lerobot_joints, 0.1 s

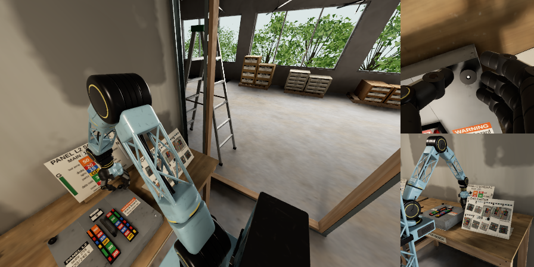R joints 12 30 12 110 -9 41 117, 671 -24 115, -1 0 -100, -37 -93 0, 39, tips 0 -32 176, 30 26 177, 0 30 178, -30 26 178. Torso joints 526. Base. Camera -13 129 836, 44 -70 -56, -84 -53 0
{"j1.pos": 11.7, "j2.pos": 30.2, "j3.pos": 11.7, "j4.pos": 110.5, "j5.pos": -8.7, "j6.pos": 40.5, "j7.pos": 116.6, "grip.pos": 25, "thumb_x.pos": 0.0, "thumb_y.pos": -31.8, "thumb_z.pos": 175.7, "index_x.pos": 30.3, "index_y.pos": 25.9, "index_z.pos": 177.5, "middle_x.pos": 0.0, "middle_y.pos": 30.2, "middle_z.pos": 178.3, "ring_x.pos": -30.3, "ring_y.pos": 26.0, "ring_z.pos": 177.6, "t1.pos": 525.8, "forward.pos": 0.0, "left.pos": 0.0, "turn_left.pos": 0.0}

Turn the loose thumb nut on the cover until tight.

{"j1.pos": 11.7, "j2.pos": 30.1, "j3.pos": 11.7, "j4.pos": 110.5, "j5.pos": -8.8, "j6.pos": 40.5, "j7.pos": 116.5, "grip.pos": 22, "thumb_x.pos": 0.0, "thumb_y.pos": -30.6, "thumb_z.pos": 176.2, "index_x.pos": 30.3, "index_y.pos": 27.3, "index_z.pos": 177.7, "middle_x.pos": 0.0, "middle_y.pos": 27.2, "middle_z.pos": 178.4, "ring_x.pos": -30.3, "ring_y.pos": 26.1, "ring_z.pos": 177.4, "t1.pos": 525.8, "forward.pos": 0.1, "left.pos": 0.0, "turn_left.pos": 0.0}
